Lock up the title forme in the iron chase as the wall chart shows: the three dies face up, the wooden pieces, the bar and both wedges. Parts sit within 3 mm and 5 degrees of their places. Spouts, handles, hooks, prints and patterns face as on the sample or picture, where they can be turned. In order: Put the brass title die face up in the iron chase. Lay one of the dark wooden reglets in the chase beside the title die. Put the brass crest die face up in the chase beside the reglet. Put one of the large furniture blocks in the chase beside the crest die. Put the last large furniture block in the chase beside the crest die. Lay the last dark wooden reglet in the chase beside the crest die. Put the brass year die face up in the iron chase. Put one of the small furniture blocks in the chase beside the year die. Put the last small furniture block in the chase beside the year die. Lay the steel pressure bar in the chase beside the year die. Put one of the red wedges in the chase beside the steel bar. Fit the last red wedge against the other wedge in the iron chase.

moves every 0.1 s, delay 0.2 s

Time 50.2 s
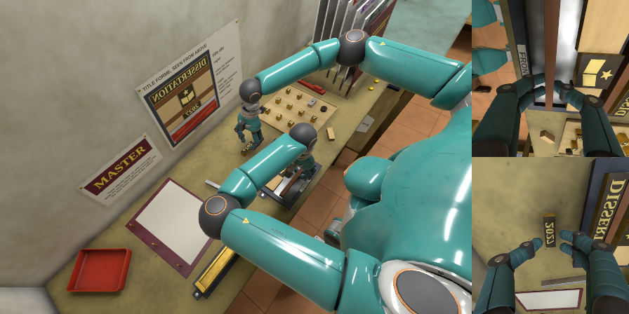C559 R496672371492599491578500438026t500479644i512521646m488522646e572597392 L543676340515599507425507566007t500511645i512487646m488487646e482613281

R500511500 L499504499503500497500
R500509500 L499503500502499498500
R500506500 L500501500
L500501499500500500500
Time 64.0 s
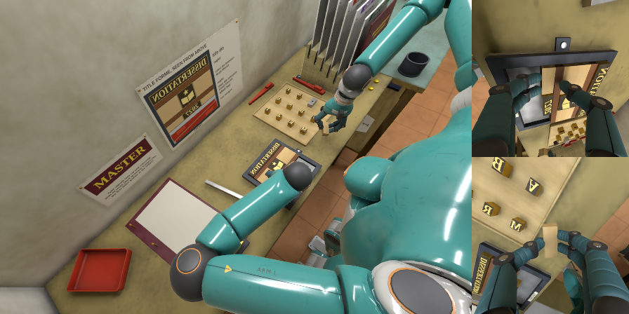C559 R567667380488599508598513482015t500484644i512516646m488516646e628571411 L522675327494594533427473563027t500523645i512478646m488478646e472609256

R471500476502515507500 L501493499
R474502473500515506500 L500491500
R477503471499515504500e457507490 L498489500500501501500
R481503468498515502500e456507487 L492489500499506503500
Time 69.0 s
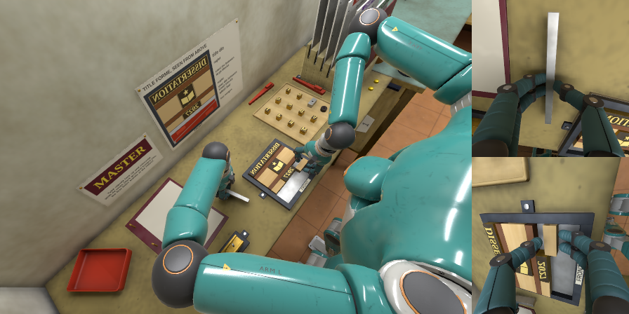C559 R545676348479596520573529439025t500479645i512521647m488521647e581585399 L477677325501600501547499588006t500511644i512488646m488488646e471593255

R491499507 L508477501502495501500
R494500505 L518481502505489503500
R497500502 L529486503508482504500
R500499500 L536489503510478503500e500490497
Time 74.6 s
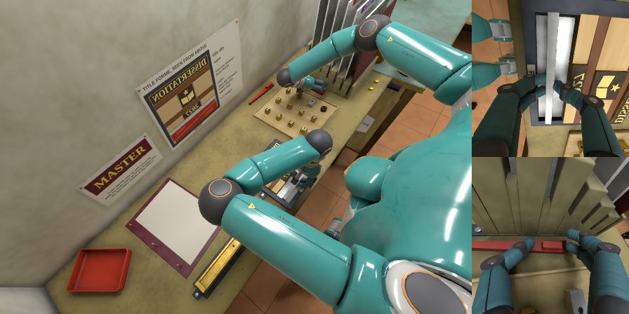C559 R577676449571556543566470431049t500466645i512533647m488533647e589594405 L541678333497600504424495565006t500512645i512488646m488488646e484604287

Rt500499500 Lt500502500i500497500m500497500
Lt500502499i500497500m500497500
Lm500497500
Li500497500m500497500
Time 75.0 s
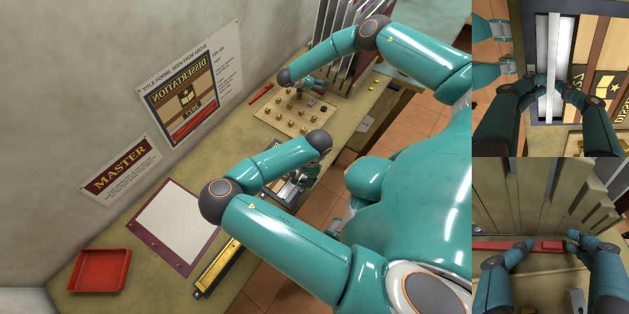C559 R577676449571556543566470431049t500466645i512533647m488533647e589594405 L541678333497600504424495565011t500515645i512486646m488487646e484604287

Lm500497500
L500498500i500496501m500496501
R500502500 L500495500
R502502499t500498501 L500491500
R505502496 L500487500i500501500m500501500
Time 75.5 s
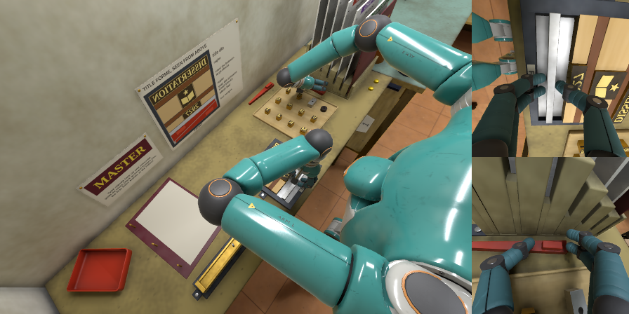C559 R577676449571556543566470431049t500467645i512533647m488533647e589594405 L541677333497600504424496565015t500516645i512483646m488484646e484603287

R509502491499499499500 L497484500501500501500i500501500m500501500
R515503487 L492483501504500501500t500501501
R520503482t500499500e510489505 L485485501507499502500m500499500
R524503478e512487506 L477487501510500504500t500502501m500499500
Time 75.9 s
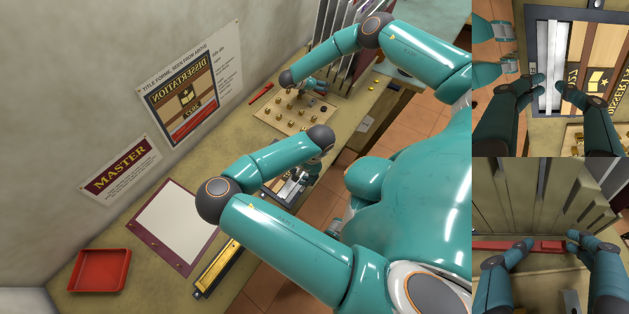C559 R580676446570556544566470432050t500466646i512533647m488533647e592592406 L539670333496600506424493565015t500516645i512484647m488484647e482599285

R527503475 L472489501512500504500t500501500
R529502473 L469492501512500504500
R530502472 L468493502511500505500e488492469
R531502472e520498507 L468494501509500505500e491492470
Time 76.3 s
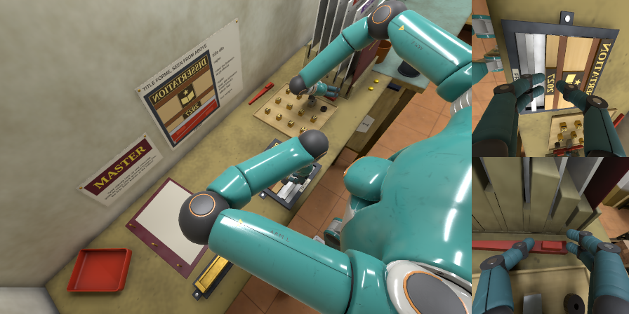C559 R590676435570556544567470432050t500466645i512533647m488533647e598586408 L528666334491597523425479562017t500518645i512484647m488483647e476596274

R530502473e522502508 L468494502508500504500e492494471
R528502475 L468495502507500504500e493495473
R525502477 L468496502505500504500
R522502480 L467496502503500503500
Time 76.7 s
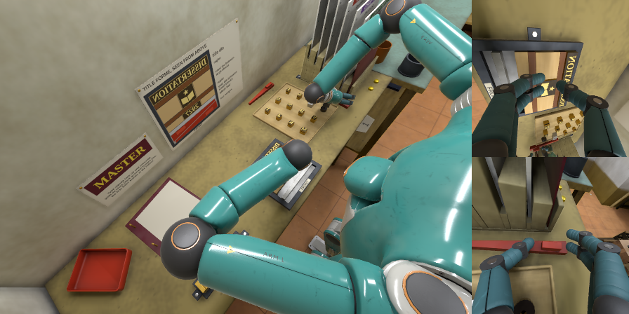C559 R602676424570556544567470432050t500466645i512533647m488533647e606585411 L514663335485593535427466559017t500518645i512484647m488483647e472593261

R518502485499501499500 L467497502502499503500
R512502490 L468497503501499503500
R508500494 L469498503499499503500
R504496497 L472499502498499502500
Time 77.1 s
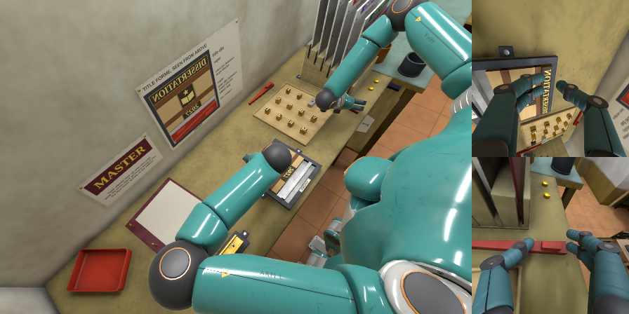C559 R609676417570556544566470432050t500466645i512533647m488533647e610584412 L499662336481591538428461557017t500518645i512484647m488483647e471592253

R501490499 L478499502498500502500
R500482500t500501500 L486499501
R500483500 L493500500499500501500
R500491500
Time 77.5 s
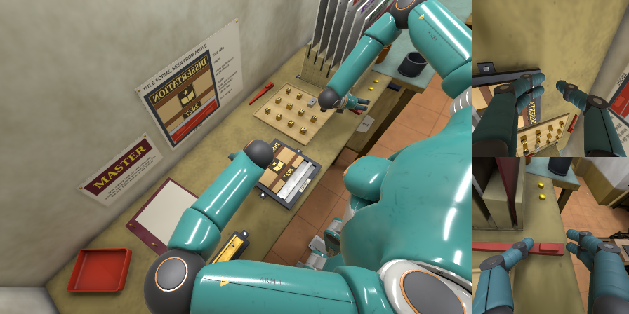C559 R610671416571556543566469432051t500465646i512533647m488533647e612581412 L490661337478591536429460558017t500518645i512484647m488483647e471590251

L500501501
hold
hold
hold
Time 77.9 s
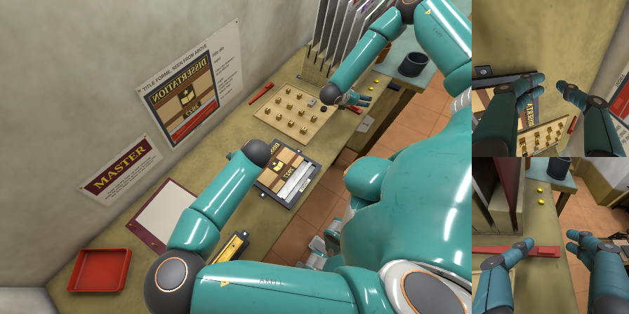C559 R610669416571556543566469432050t500466646i512533647m488533647e613580412 L489662337478591535429460558017t500518645i512484647m488483647e471590251

R500499500502504505500t500505500i500496500m500495500
R500498500504508511500t500512500i500488500m500488500
R501496501507514519500t500512500i500488500m500488500
R502495500510520525500t500506500i500496500m500496500
R502495500510525528500t500510497i500493498m500492498
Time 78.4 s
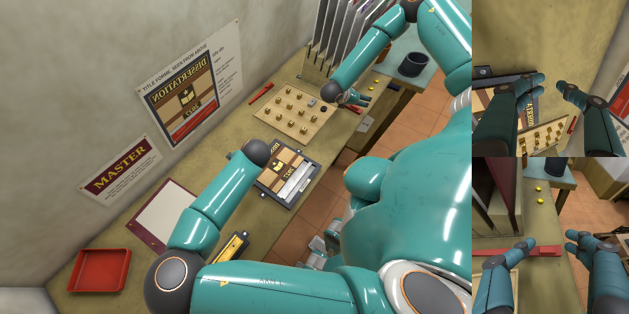C559 R610669416568562540563480425036t500473646i512526647m488526647e620577412 L489661337478591535429460558017t500518645i512484647m488483647e471590251

R502496501509528529500t500504500i500496500m500496500
R502497501507530528500t500509497i500493498m500493498
R502498500505532526500t500516494i500487496m500487496e546492490
R502499500503533524500t500501500i500499500m500498500
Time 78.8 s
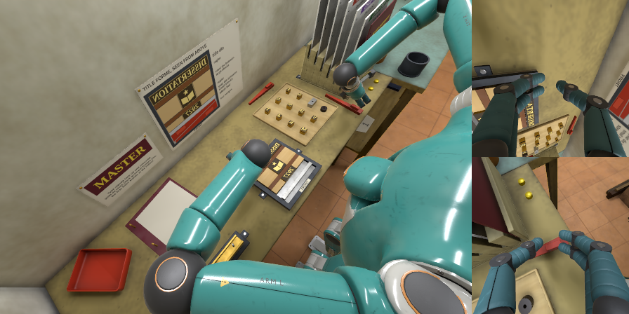C559 R610667416551581528531513406020t500481645i512519646m488519646e642573410 L489662337478591535429460558017t500518645i512484647m488483647e471590251

R501500501501534523500t500494503i500503502m500503502
R502503501499536521500
R502501501497536520500
R502502501496533517500
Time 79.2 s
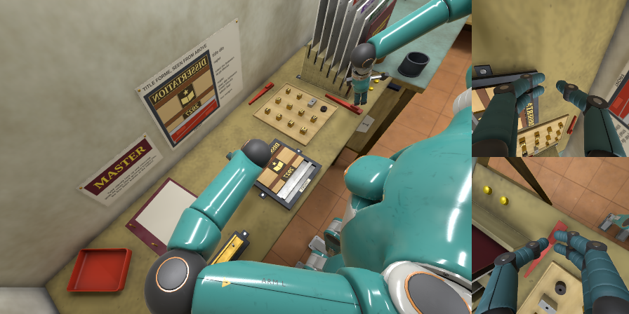C559 R611667416529595512475519405015t500484644i512516646m488515646e659572404 L489662337478591535429461558017t500518645i512484647m488483647e471590251

R502503501495528513500m500501500
R501502501495520509500
R500501501497512505500
R500501500499505502500
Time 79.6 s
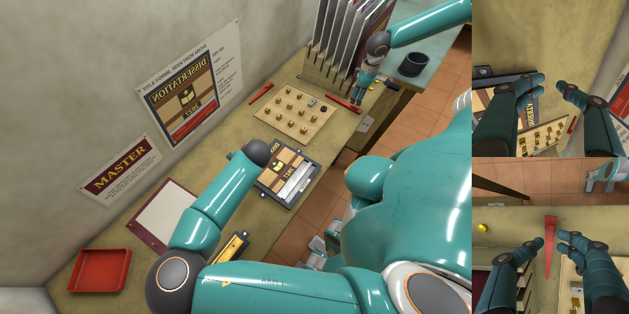C559 R611668416508600498433504426019t500481646i512518647m488518647e669573399 L489662337478591535429460558017t500518645i512484647m488483647e471590251

hold
hold
R500500500500500500500
hold
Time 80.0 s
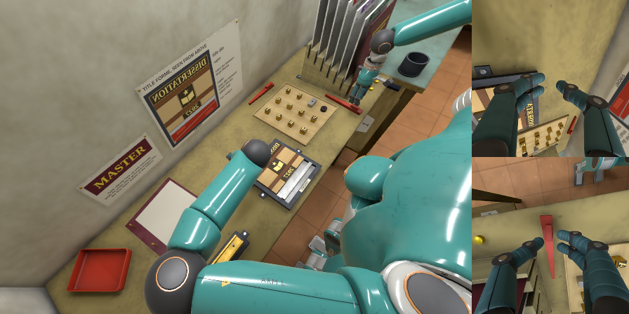C559 R611668416505600495427500432020t500481646i512518647m488518647e670573399 L489662337478591535429460558017t500518645i512484647m488483647e471590251

hold
R501505500
R503511500
R503514500
R501515501
R501513501
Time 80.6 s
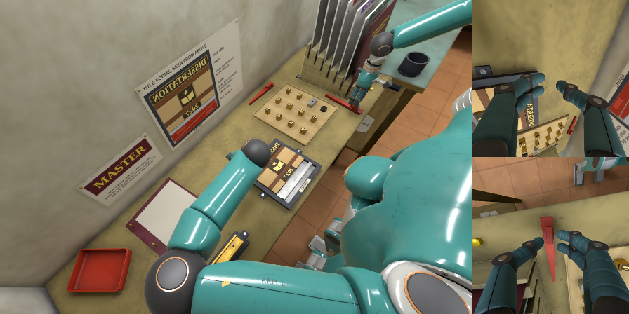C559 R612672416505600495427500431020t500481646i512518647m488518647e669573400 L489662337478591535429460558017t500518645i512484647m488483647e471590251

R501511500
R500508500
R500505500
R500503500
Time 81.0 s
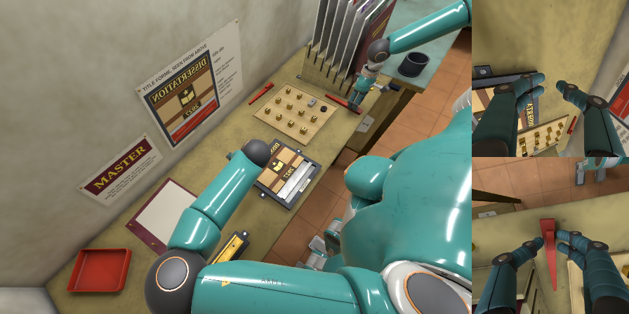C559 R612677416505600495427500431020t500481646i512518647m488518647e667574401 L489662337478591535429460558017t500518645i512484647m488483647e471590251

hold
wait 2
Rt500505500i500495500m500495500
hold
Rt500505500i500495500m500495500
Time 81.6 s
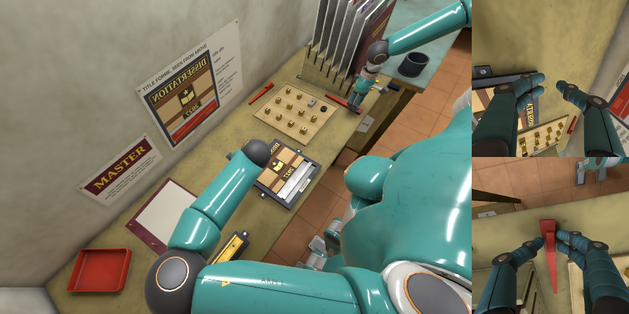C559 R612678416505600495427500431019t500481646i512518647m488518647e666574401 L489662337478591535429460558017t500518645i512484647m488483647e471590251

Rt500505500i500495500m500495500
Rt500501500i500498500m500499500
Rt500512494i500491496m500491496
R500500500t500524487i500482491m500482491
Rt500532480i500475487m500475487
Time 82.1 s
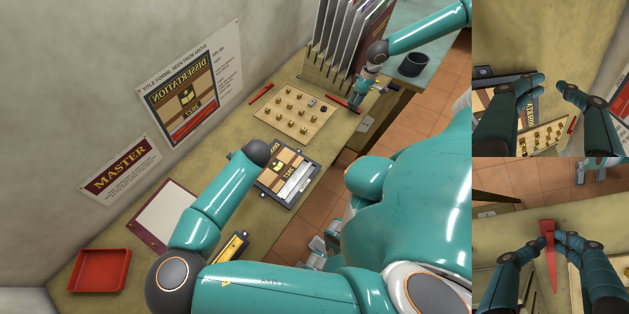C559 R612678416505600495427500431010t500486646i512513647m488513647e666574401 L489662337478591535429460558017t500518645i512484647m488483647e471590251

R500496500
R500491500
R499483500
R500476500
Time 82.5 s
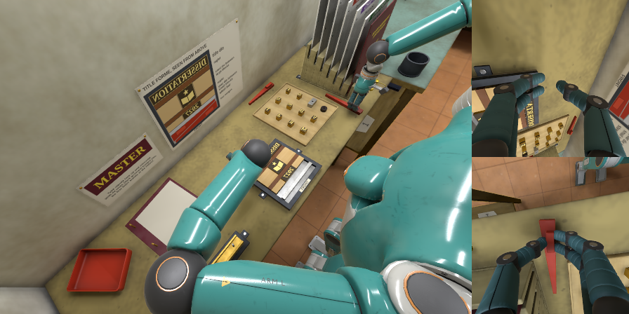C559 R612677416505600495427500431007t500488645i512512646m488512646e667574401 L489662337478591535429460558017t500518645i512484647m488483647e471590251

R495472498501501501500
R487474494502504503500
R473480487504509505500
R459488479506514509500
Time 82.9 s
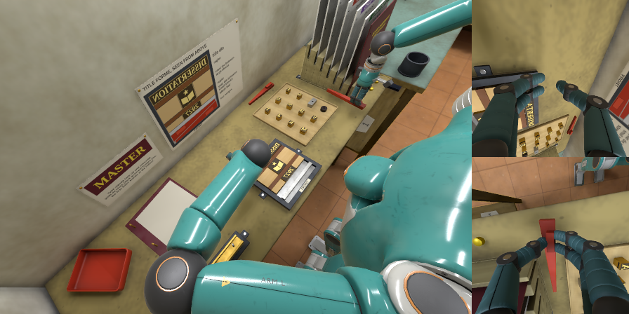C559 R610667416504600496426500432007t500488645i512512646m488512646e671572398 L489661337478591535429460558017t500518645i512484647m488483647e471590251

R449494472507518511500
R447498467505520511500e468497515
R448500464504521511500e457495517
R449500462503521510500e448497517
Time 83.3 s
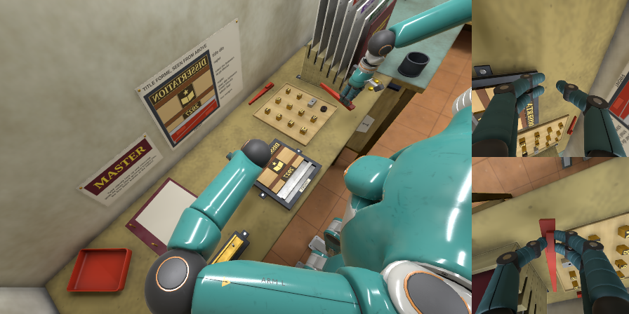C559 R591662407491599506413495450007t500488645i512512646m488512646e662572403 L489662337478591535429460558017t500518645i512484647m488483647e471590251

R451500458501522509500e440499516
R455501455499522508500e435501512
R458502453498522507500e429503506
R461502450497522505500e425506500 Le500496501
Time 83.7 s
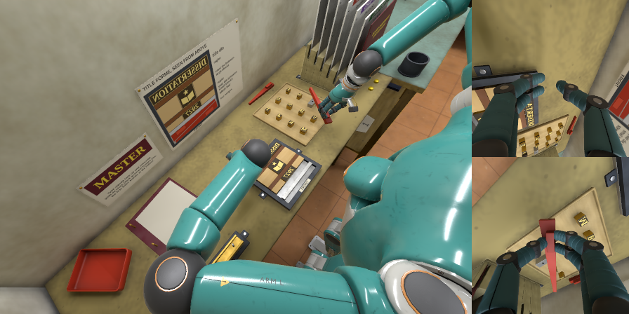C559 R569663390480597514404484478007t500488645i512512646m488512646e636571410 L489662337478591535429460558017t500518645i512484647m488483647e471590251

R464503447496522503500e424509492
R467503445495522501500e426510485
R471503443494522500500e430511478
R475505442493521498500e435513472
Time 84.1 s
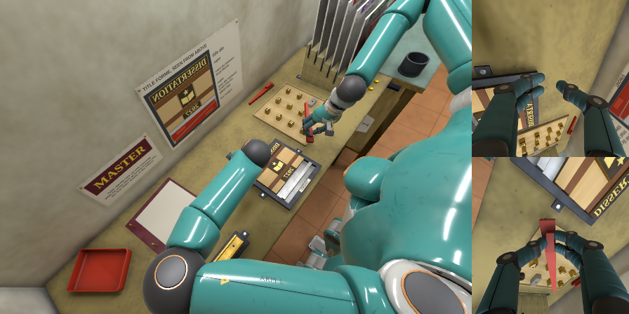C559 R549664365480597516404477515007t500488645i512512646m488512646e603574408 L489661337478591535429460558017t500518645i512484647m488483647e471589251

R477504440493521496500e439513467
R481504439493520493500e445514463
R485504442493519492500e454515463
R488503448494517493500e464513465
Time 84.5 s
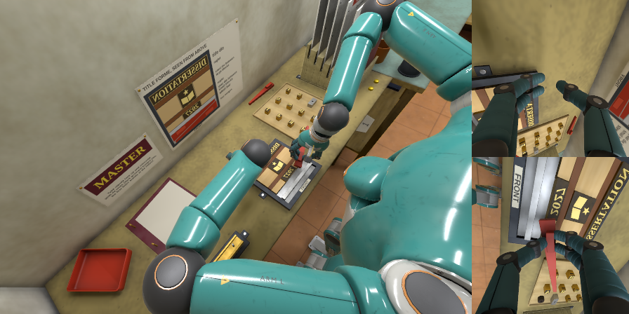C559 R540666342488599511411484543007t500488645i512512646m488512646e576580395 L489662337478591535429460558017t500518645i512484647m488483647e471590252

R493504459495513494500
R496502473497508495500
R498501486498504497500
R499500495
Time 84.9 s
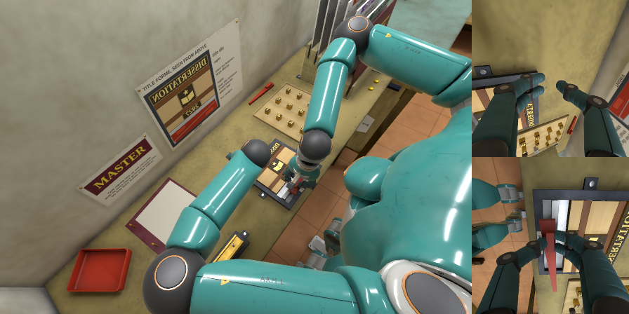C559 R535668322500600504422498562007t500488645i512512646m488512646e564585383 L489662337478591535429460558017t500518645i512484647m488483647e471589251

R500500499500500500500
hold
hold
hold
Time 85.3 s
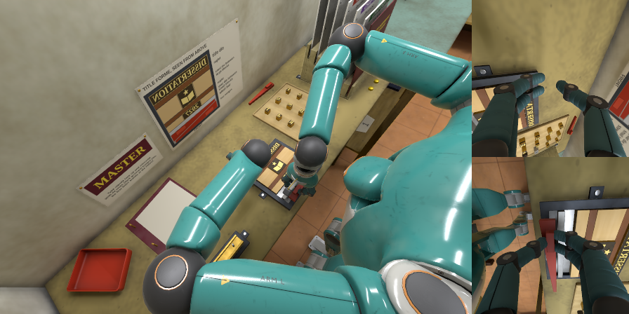C559 R535668319502600503423500564007t500488645i512512646m488512646e563586382 L489662337478591535429460558017t500518645i512484647m488483647e471589251

R498500499495500500500
R496501499491500501500
R497504500
R499507500498500500500
R499509499
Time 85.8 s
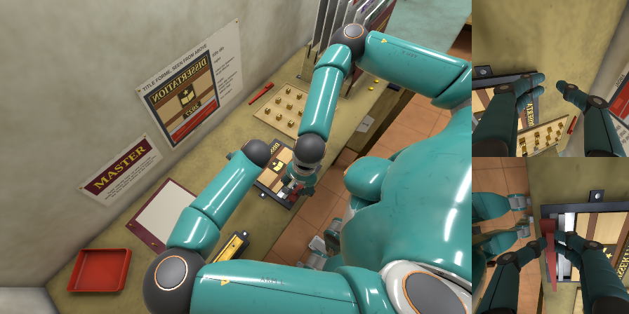C559 R534669319501600495423504564007t500488645i512512646m488512646e566589386 L489662337478591535429460558017t500518645i512484647m488483647e471589251

R498508501
R494504506
R490501509
R490501508
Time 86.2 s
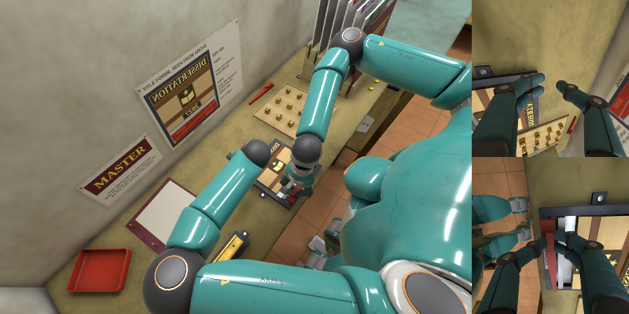C559 R533673319501600494423504564007t500488645i512512646m488512646e566591386 L489662337478591535429460558017t500518645i512484647m488483647e471589251

R493502505500499500500
R496502503502499501500
R498500501503499503500
R501500499504500506500
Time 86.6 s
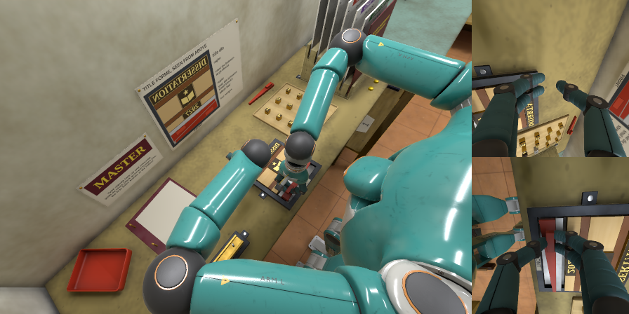C559 R530673322501600494423504563007t500488645i512512646m488511646e566592386 L489662337478591535429460558017t500518645i512484647m488483647e471589251

R503501498506500509500
R504502498506500508500
R503501498504500506500e496494495
R502500499502500503500
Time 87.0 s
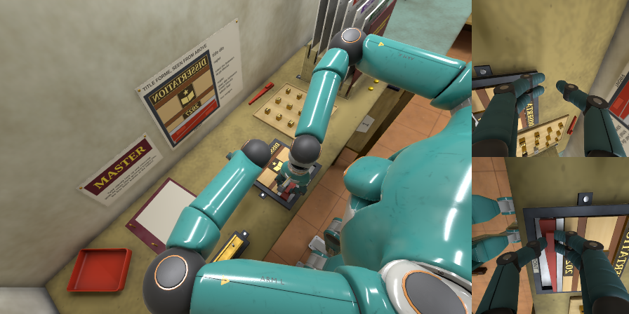C559 R530674322491600502423492563007t500488645i512512646m488512646e565590385 L489662337478591535429460558017t500518645i512484647m488483647e471589251

R501500500501500501500
hold
hold
Rt500524487i500482492m500482492
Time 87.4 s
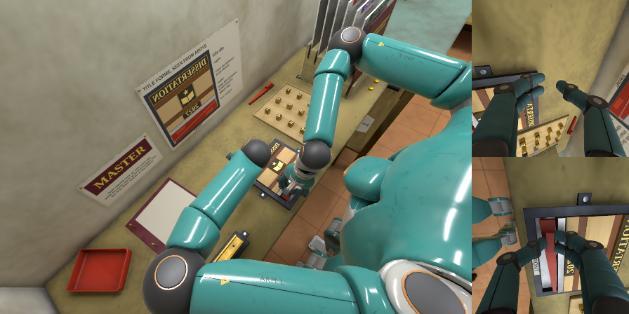C559 R530674322487599504423487563007t500488645i512512646m488512646e564589384 L489662337478591535429460558017t500518645i512484647m488483647e471589251

Rt500509497i500493498m500494498
Rt500499500i500501500m500501500
Rt500498500i500502500m500502500
Rt500497499i500503499m500503499
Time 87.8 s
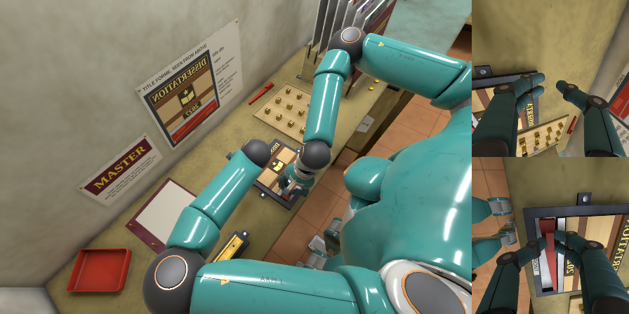C559 R530675322487599504423487563009t500487646i512513646m488513647e564589384 L489662337478591535429460558017t500518645i512484647m488483647e471589251

hold
Ri500502500
Rt500499500m500501500
Rt500499501i500501501m500501501
Rt500499501i500501501
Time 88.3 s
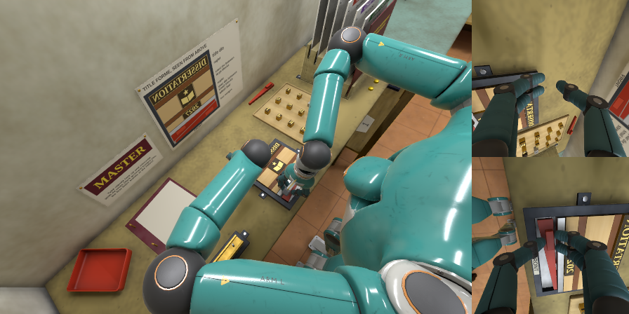C559 R530674322487599505423487563016t500483645i512516646m488516646e564589384 L489662337478591535429460558017t500518645i512484647m488483647e471589251

R499500501
R497500503t500499500
R495500504
R496500503
hold
R501497499
